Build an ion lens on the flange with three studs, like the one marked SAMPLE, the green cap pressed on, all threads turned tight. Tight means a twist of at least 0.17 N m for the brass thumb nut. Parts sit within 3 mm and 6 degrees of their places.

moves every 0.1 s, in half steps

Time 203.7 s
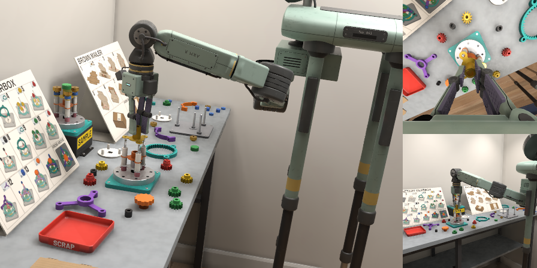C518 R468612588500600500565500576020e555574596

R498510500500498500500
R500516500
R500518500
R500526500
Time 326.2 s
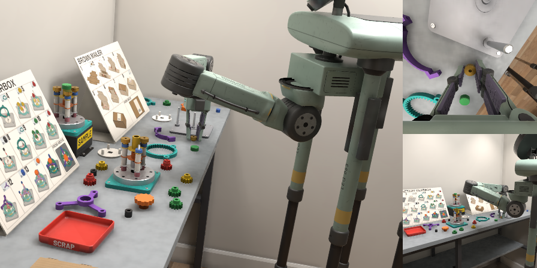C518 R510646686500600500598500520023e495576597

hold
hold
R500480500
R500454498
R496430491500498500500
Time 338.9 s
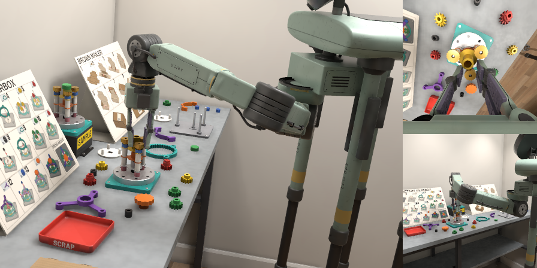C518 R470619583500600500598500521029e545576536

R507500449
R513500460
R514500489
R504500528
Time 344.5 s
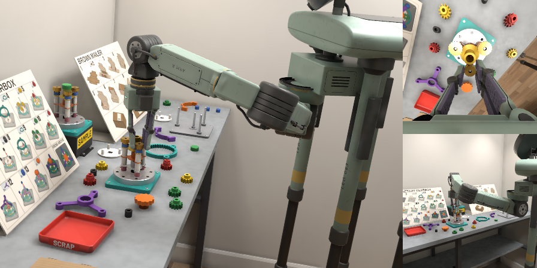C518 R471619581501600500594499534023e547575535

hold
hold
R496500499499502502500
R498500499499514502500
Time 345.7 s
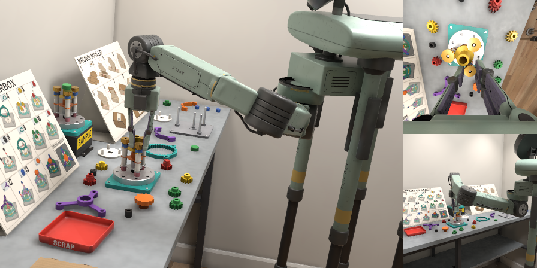C518 R471619581500600500600500495023e546579535

R500500500500502500510
R500500500500500500505
hold
hold
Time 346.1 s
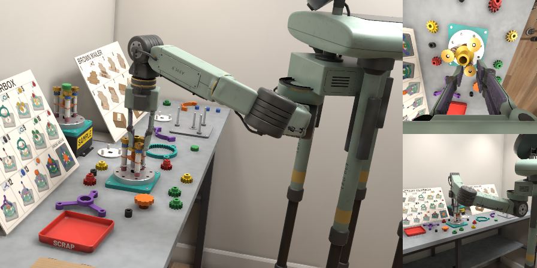C518 R471619581500600500600500495028e546579535

hold
hold
R500480500
R500458502
R500436508
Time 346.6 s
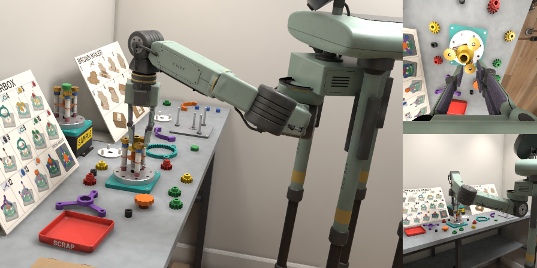C518 R471615581500600500600500495028e546576535

R499426521500502500509
R503438547
R508462572
R515488591
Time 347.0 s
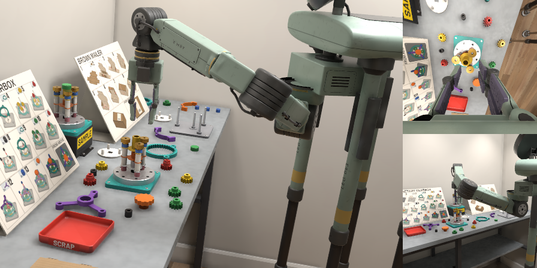C518 R472602591500600500600500494037e542569540

R521508600
R529522600500502500500
R534528595
R538532592
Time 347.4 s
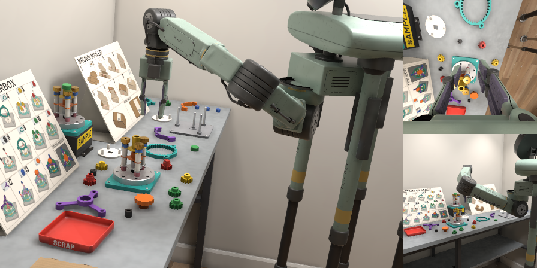C518 R477605609500600500600500493037e535566545

R541536589
R545540586
R546542586e457512528
R548542581e449526528
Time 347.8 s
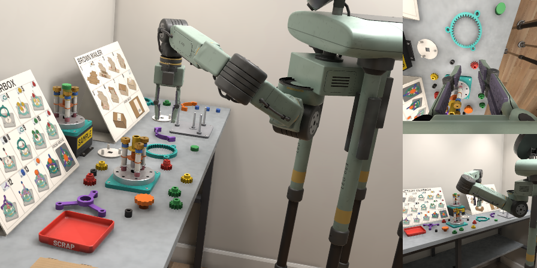C518 R487614631500600499600500493037e527566551

R551544581502502500500e450520534
R555546578e456510539
R556548575e446528543
R556554573e443530548
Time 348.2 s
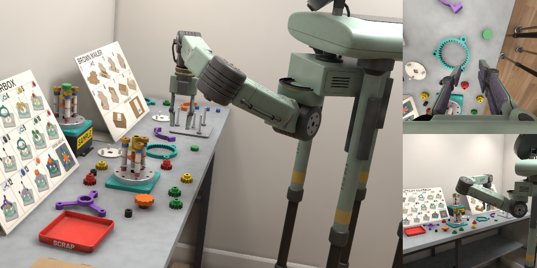C518 R499624648500600500600500493037e516570560

R555556567e452516550
R552556558500502500500
R543554545
R527544529
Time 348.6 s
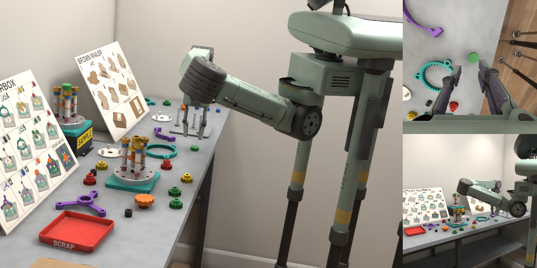C518 R510636661500600499600500492037e507572571

R511532514
R505516503
hold
hold
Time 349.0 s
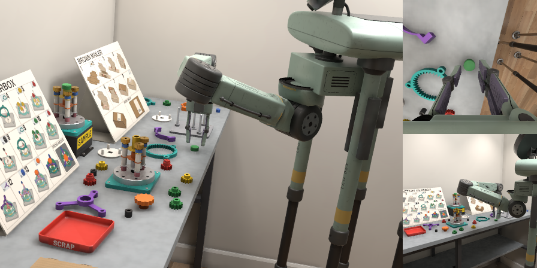C518 R511641662500600500600500492037e505573573

R498500500
R498502500
R500512500
R500524500
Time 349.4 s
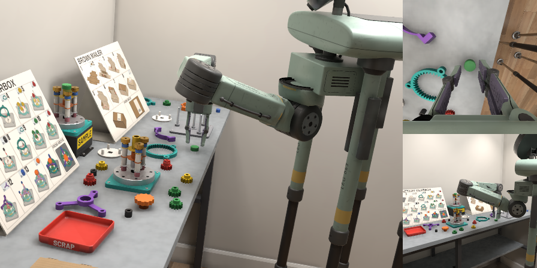C518 R511642662500600500600500492037e505574572

R500524502
R500518502500500500483
R500510500
R500506500
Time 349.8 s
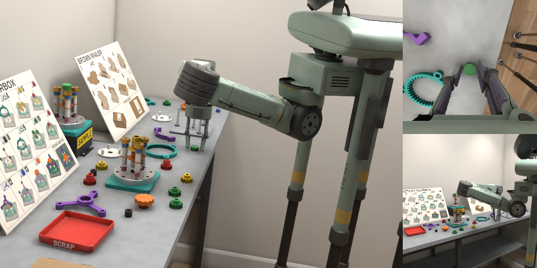C518 R511646663500600500600500492034e504575573

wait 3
R500500500500500500493
R500500500500500500504
hold
hold
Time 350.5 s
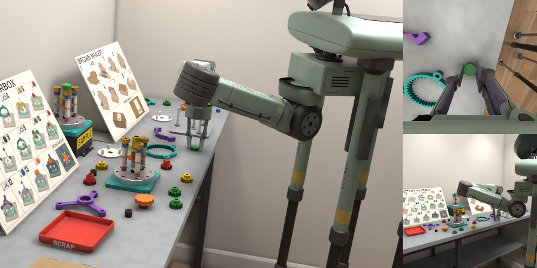C518 R511646663500600500600500492026e504575573

R500478500
R499454496
R493426485
R483410469
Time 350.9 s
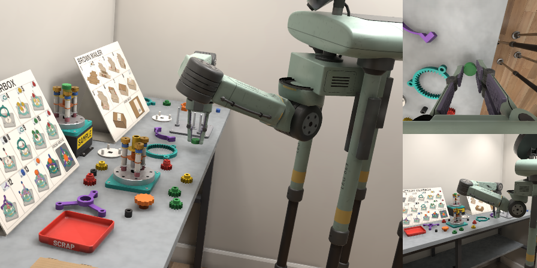C518 R511637661500600500600500492026e507572571

R470412449
R460426431500500498500
R452440419
R449450413
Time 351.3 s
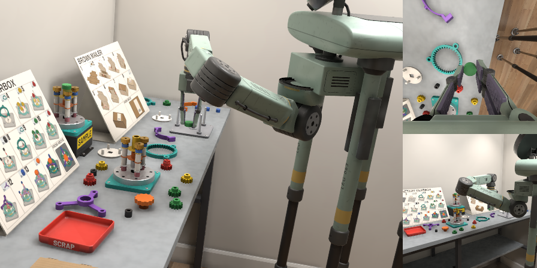C518 R503620648500600501600500492026e517570559

R446460408
R445466406
R445472402
R445476402e555494461
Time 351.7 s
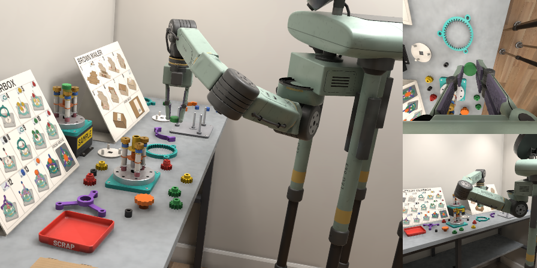C518 R492613630501600501600499492026e527574547

R443480402e552488467
R442482400e541502472
R443490402e536496479
R442494400e538482485
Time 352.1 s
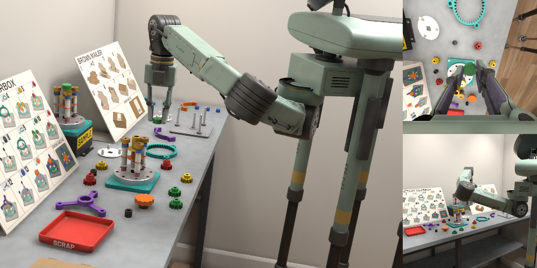C518 R481609609501600501600499492026e536573542

R445500404e529494485
R452508415
R466520442
R481522470
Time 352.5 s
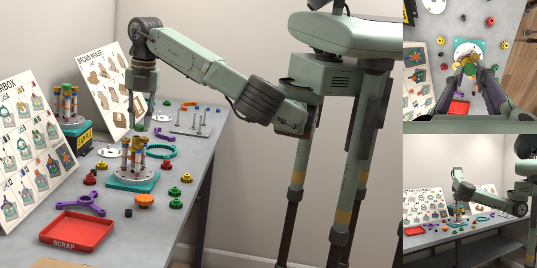C518 R469610589501600501600499492026e540574539

R491514490
R497506497
hold
hold
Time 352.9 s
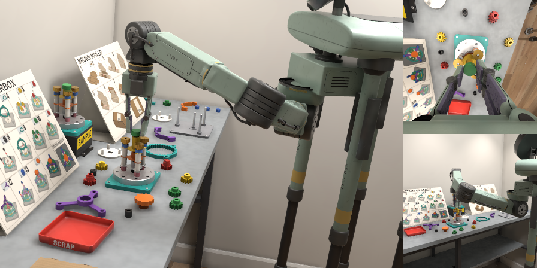C518 R468612588500600500600500492026e540575539

R500500502500500500490
R500502502
R502506500
R502506500
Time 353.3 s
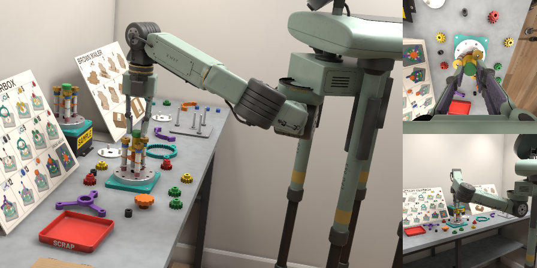C518 R468612588500600500600500492026e540575539

R500504500
R498504500
R500506500
R500508500
